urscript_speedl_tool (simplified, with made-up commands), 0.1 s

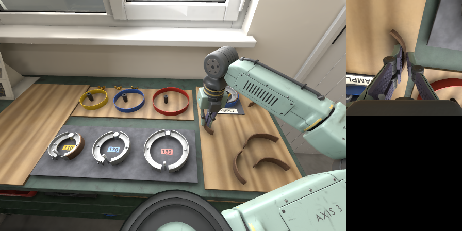R 127 449 372, 0 100 0, -100 0 -10, 8. Base. Camera 491, 0 74 67, 100 0 0

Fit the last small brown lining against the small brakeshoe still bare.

speedl(in_tool([0.000, 0.000, -0.049, 0.00, 0.00, 0.00]), a=5)
rq_move(255)
set_base([0.000, 0.000, 0.00])
